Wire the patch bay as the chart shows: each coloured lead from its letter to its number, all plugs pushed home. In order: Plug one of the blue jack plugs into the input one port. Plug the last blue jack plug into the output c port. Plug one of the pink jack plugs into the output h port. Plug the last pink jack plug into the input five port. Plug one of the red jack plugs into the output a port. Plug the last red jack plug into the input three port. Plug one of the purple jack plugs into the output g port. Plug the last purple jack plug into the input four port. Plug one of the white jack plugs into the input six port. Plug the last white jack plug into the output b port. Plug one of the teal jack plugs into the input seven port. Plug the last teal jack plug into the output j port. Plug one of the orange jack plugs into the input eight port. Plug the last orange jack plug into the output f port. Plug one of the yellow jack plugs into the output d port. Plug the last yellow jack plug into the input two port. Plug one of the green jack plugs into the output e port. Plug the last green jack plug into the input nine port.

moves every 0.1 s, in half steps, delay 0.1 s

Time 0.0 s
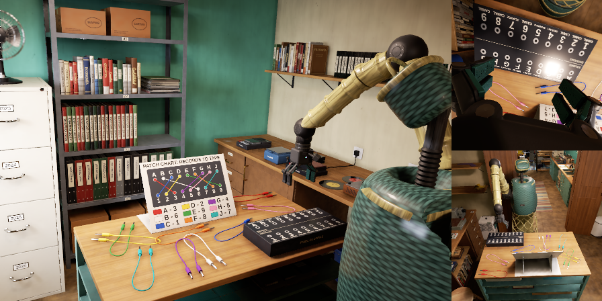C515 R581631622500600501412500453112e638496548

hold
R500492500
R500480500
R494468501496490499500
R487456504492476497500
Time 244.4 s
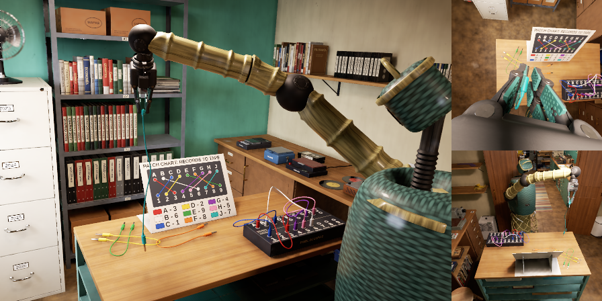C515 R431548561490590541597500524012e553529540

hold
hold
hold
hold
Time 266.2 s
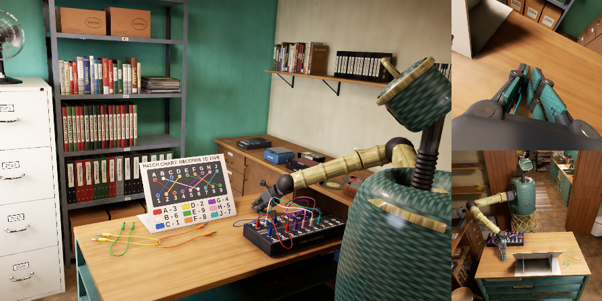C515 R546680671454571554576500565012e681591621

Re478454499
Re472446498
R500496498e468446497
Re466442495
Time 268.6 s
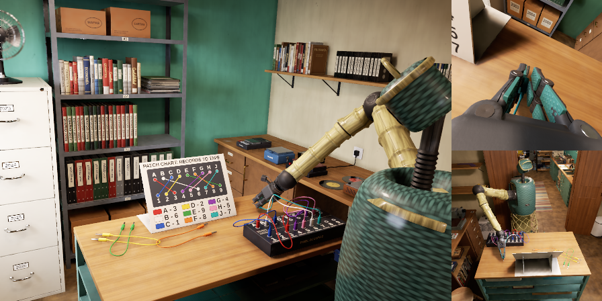C515 R546671671454571553576501565012e648541609

R501404504493502493500
R501416506493502491500
R503442505493502491500e414422426
R503456505493502493500
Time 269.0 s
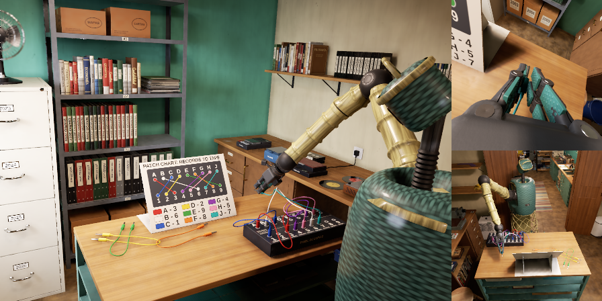C515 R547655671458576549576500565012e634521593

R505458507493504495500
R503456507493502493500
R499458504491502493500e351468404
R501462504491504493500e345486403
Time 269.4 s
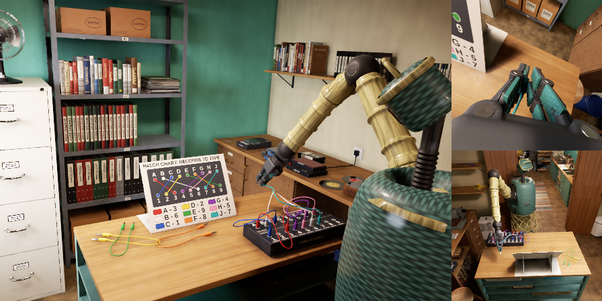C515 R548646673463581545577501563012e609511574

R505466507491504491500e363504418
R507468507489504490500
R507468507487504490500
R505468507489502490500
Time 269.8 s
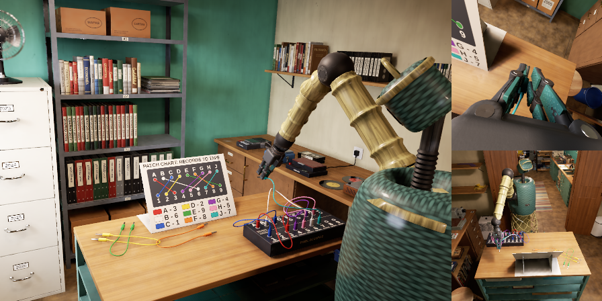C515 R549639674470587538579501561012e584513559

R509468507485504490500
R522458512475510482500
R540450514462514474500
R561456510460522473500
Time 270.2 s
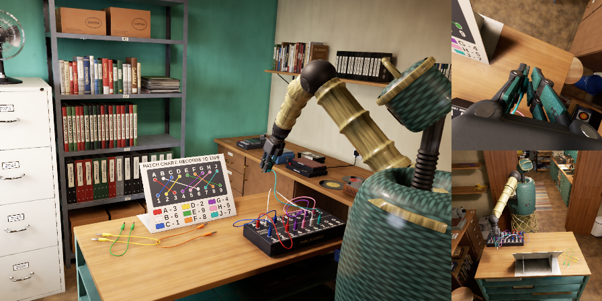C515 R554629676484596522583500556012e570521555

R585472503463528478500
R601486491470532485500
R608496481475534490500e522502530
R609504466477532492500
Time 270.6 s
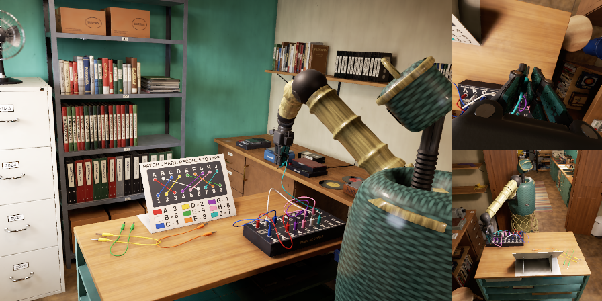C515 R575625675500600501594500534012e570525561

R605506460477530494500
R600510453472528496500
R595514450464526494500
R585520449457520493500
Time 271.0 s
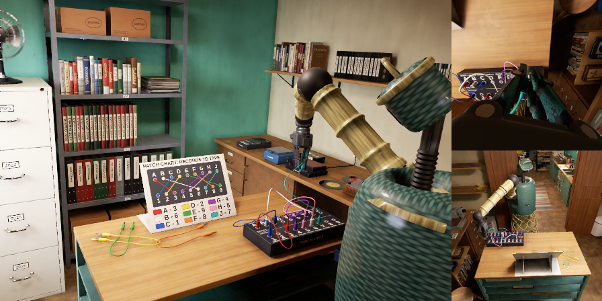C515 R597627665502598481599500513012e575525566

R573524451450514496500
R560530453446512498500e547536576
R551538457446508498500
R538548463454504499500
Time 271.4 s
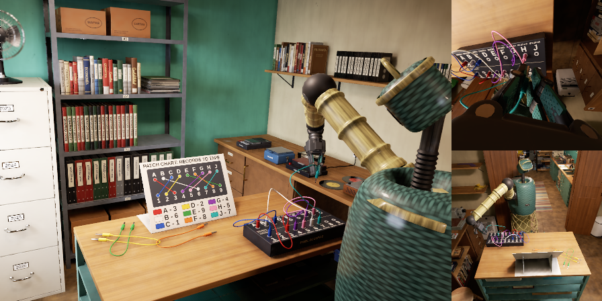C515 R611632655502584445600500504012e583532581

R525554471464504500500
R515552480476502500500
R510546489486500500500
R503532494494500501500
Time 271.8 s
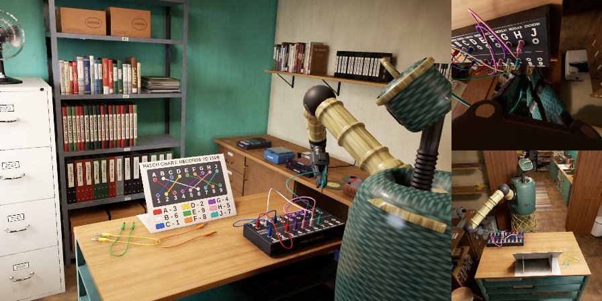C515 R615643651502571430600500502012e585542590

R500518498
R500506498
hold
hold
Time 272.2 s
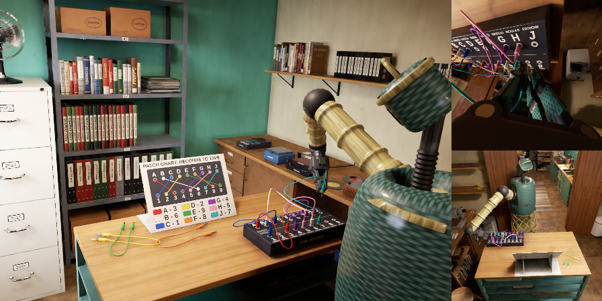C515 R615646651501571429600500502012e586543591

hold
hold
hold
hold
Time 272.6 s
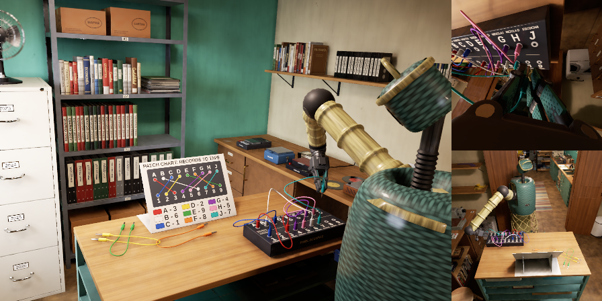C515 R615646651501571429600500502012e586543591

hold
hold
hold
R500508498
R500520498
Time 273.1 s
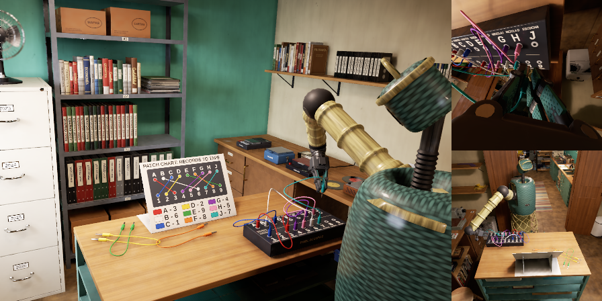C515 R615646651501571429600500502012e586544592

R503536496
R503548496
R503548496
R503542496
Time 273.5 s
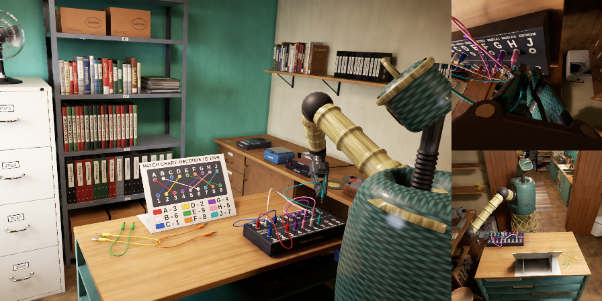C515 R615655650501570429600500502012e585549594

R500530498
R498518498
hold
R500500498
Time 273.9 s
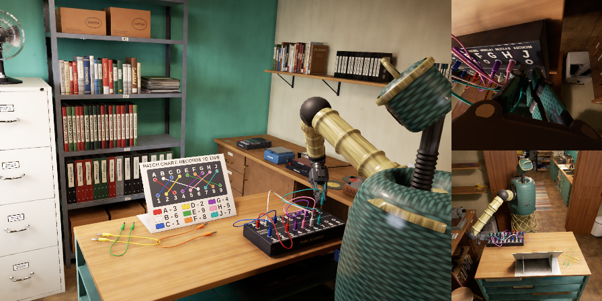C515 R616661650501571429600500502012e584552596

hold
hold
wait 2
R500502500
R500504500
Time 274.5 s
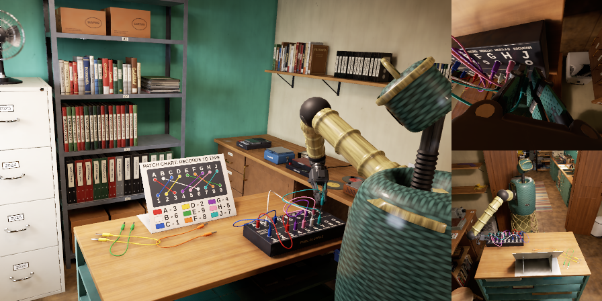C515 R616661650501571429600500502012e585552596

R498504500
R498504500
R500504498
R500504498
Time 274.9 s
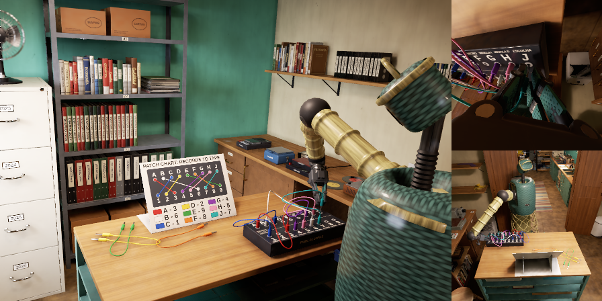C515 R616662650501571429600500502012e584553596

R500504498
R500506500
R498506500
R498506500
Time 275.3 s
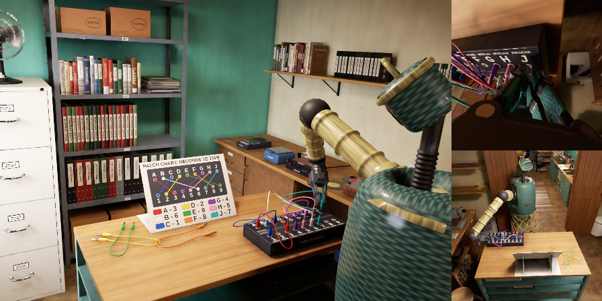C515 R616663650501570429600500502012e584554597

Re504498501
R500506500
hold
hold
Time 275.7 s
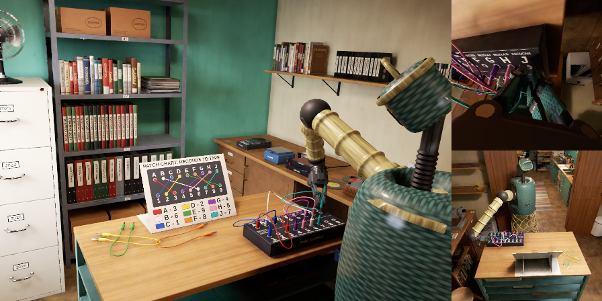C515 R615664650501570429600501502012e585554597

hold
hold
R500498500508500499500
R500498500518500499500
R500498500529500498500
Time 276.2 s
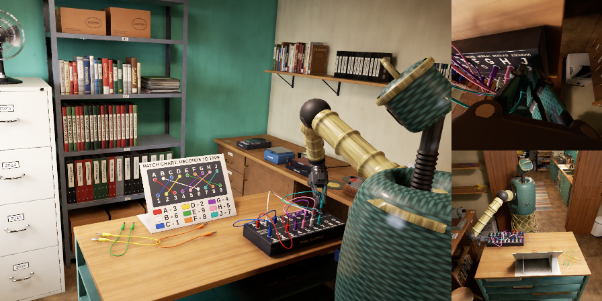C515 R615665650501573432600500502012e584551595

R500500500535500499500
R502500500536500500500
R502500502536500500500
R502500502537500498500
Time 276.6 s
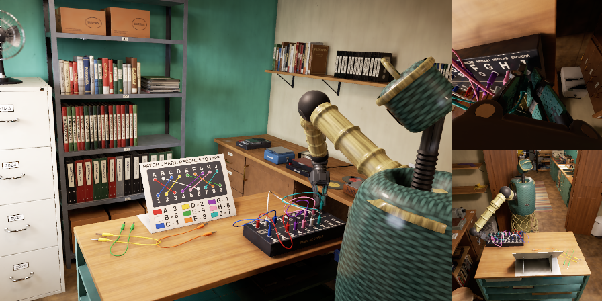C515 R615665650500588452600501501012e580542586

R502502500537500498500e481456453
R502504500537498498500
R502504500535498499500
R502510500525500498500
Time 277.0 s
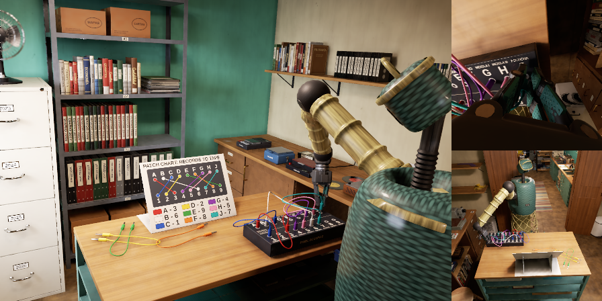C515 R615664650500597476600501502012e577533576

R502514502514500498500
R503518505
R503522505504500499500
R503526505
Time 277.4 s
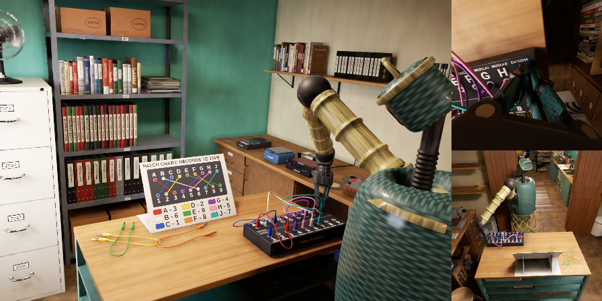C515 R615665649500599484600501501012e576531574

R502502502500500500500
R502500502500498500500
hold
hold
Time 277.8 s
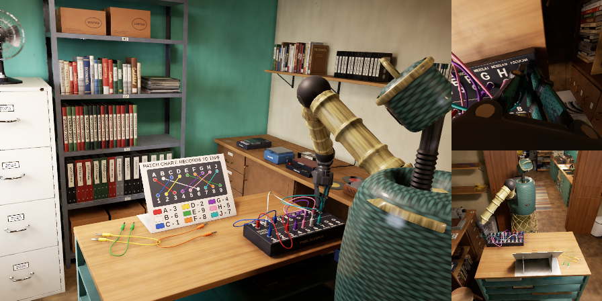C515 R615665649500599484600501502012e576531574

hold
hold
R503500505502500498500
R503502505
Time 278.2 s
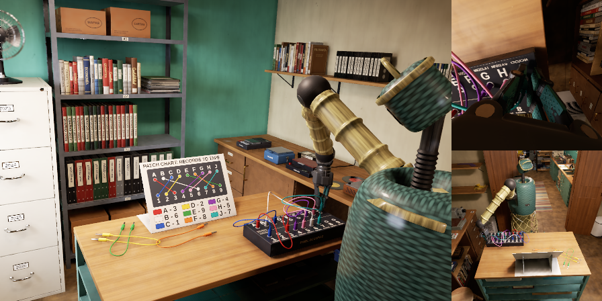C515 R615665649500599484600500502012e576531574

R503504505498498500500
R501508504496498499500
R501512504496500499500
R502516502
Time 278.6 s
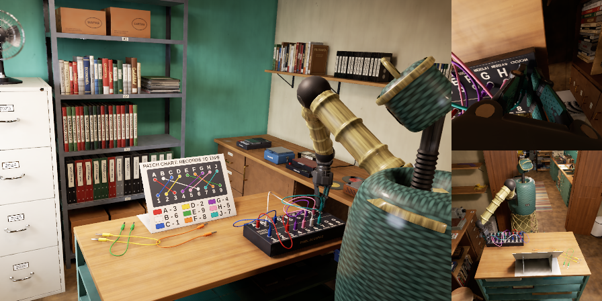C515 R615665649500598482600501501012e576532575

R502520502500498498500
R502524502
R502528502
R502532502
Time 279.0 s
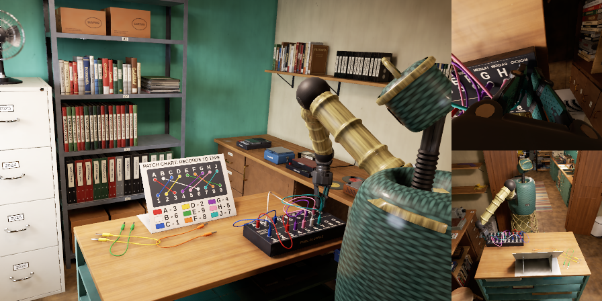C515 R615665649500598481600500502012e576533576

R501528504
hold
hold
R500502502500500500500
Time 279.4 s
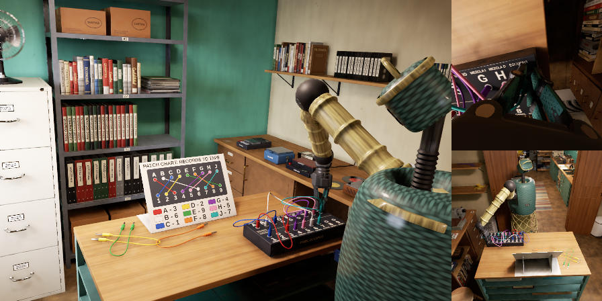C515 R615668649500598481600500502012e575535577

hold
hold
hold
hold
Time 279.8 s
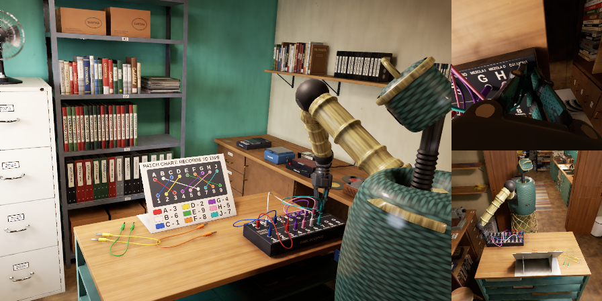C515 R615668649500598480600500502012e575535577

R500500500
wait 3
R500500500500500500511
hold
hold
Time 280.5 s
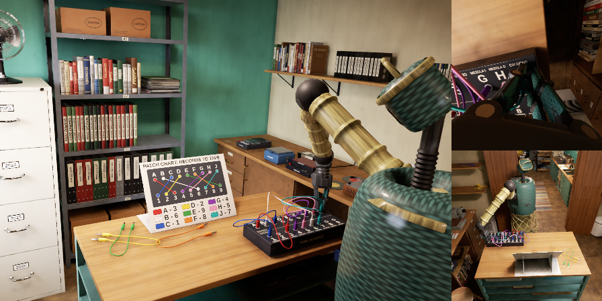C515 R615668650500598481600500501024e575534576

hold
R498498500
R500494502
R501484504502500500500
R501458508
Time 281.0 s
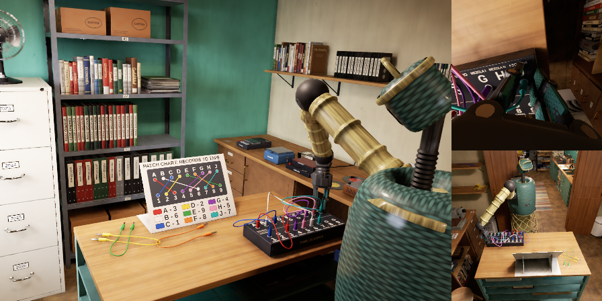C515 R615667650500598481600500502023e575534576

R501430508502500500507
R498406510
R498394510
R500386510e512456461
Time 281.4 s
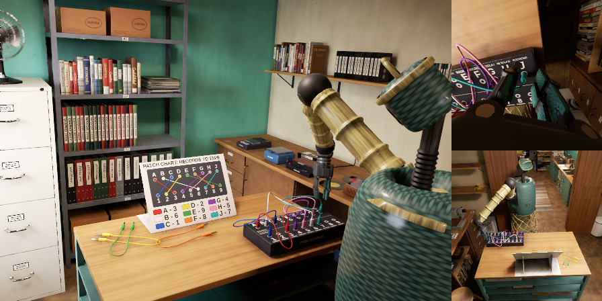C515 R615650652500598482600500502031e576526569

R501388506e514456462
R499398504e511464465
R498412502
R498428500498498500500
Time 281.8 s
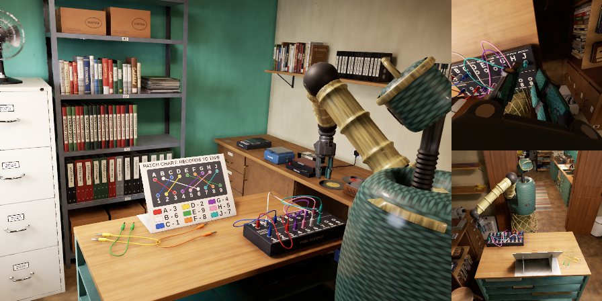C515 R615627654500598483600500501030e578517560

R500446500
R502464500
R500480500
R498492500
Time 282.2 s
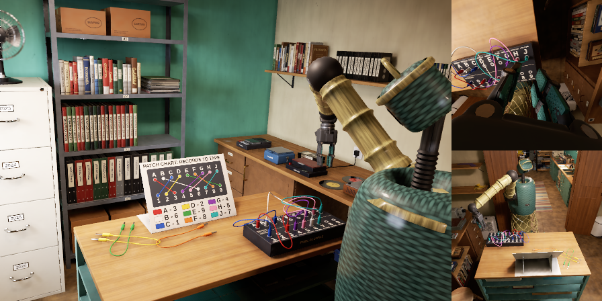C515 R615616654501598482600500502030e579515558

hold
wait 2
R498500500
R492502501502500502500
R481506505503498505500
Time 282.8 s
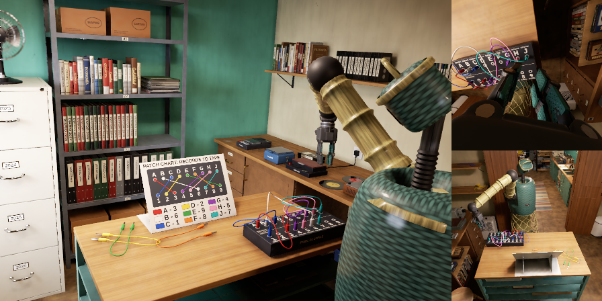C515 R615616654500598482600500502030e579515558

R470510508507494507500
R458514512509492509500
R445514514510490512500e509488493
R433514516514490514500e512484490
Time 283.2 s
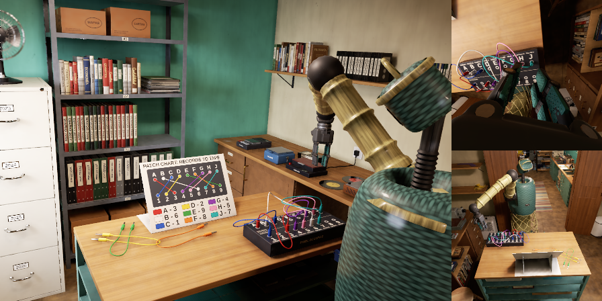C515 R607618656495599487600506507030e580514557

R423514514518490517500e508486487
R411514514519488519500e508486485
R397512514519488521500e510484485
R385508512521488523500e513482484
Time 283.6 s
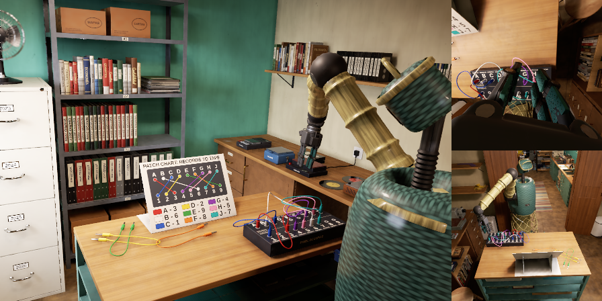C515 R589622660483598498597517517030e581511554

R375504509524488526500e513480482
R368498504526490526500e515478480
R361488496526492528500e518476476
R356480490526494528500e518476476
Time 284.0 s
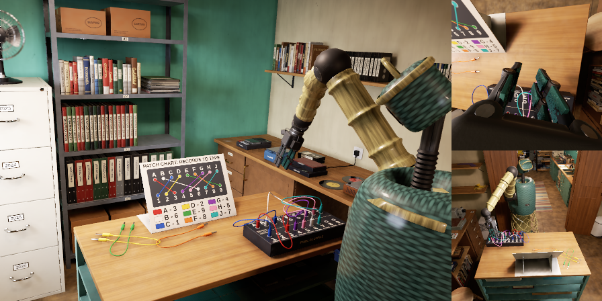C515 R560623661464593512590531530030e584507550

R351472481526496526500e520474475
R353466471524496526500e520474473
R355458459524498526500e523474471
R358454449523502524500e525474469
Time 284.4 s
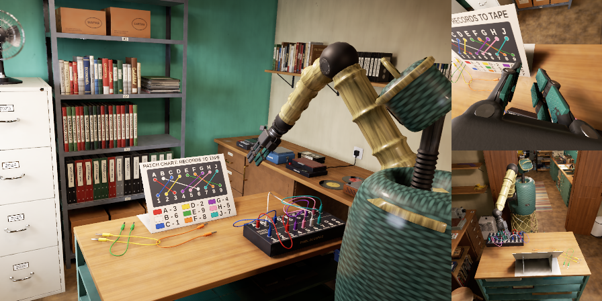C515 R528617656446580526582542540031e587502543

R366454439517508523500e526474474
R379466432504518525500e528478486
R401488436492528525500e531486507
R436512458485536520500e536496532
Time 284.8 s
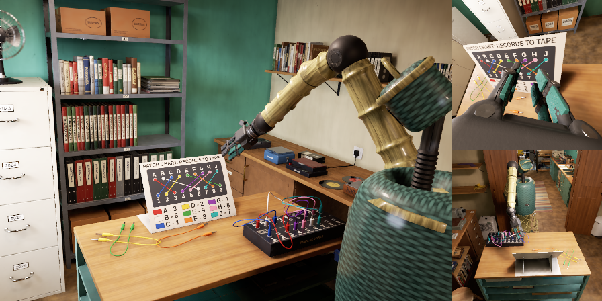C515 R499609642437567538577553535030e591498540

R474528486482540511500e537504550
R497536504483542505500e535510560
R511534510486542502500e531514560
R519526511488538496500e530514553
